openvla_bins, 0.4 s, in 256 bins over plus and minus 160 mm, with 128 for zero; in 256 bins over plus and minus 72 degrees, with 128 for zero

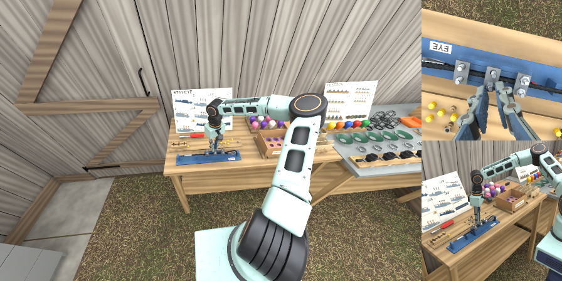R 21 42 845, 0 68 73, -83 40 -38, 14. Base. Camera 724, 0 -69 -73

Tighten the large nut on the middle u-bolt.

133 127 129 128 184 188 16 128 128 128
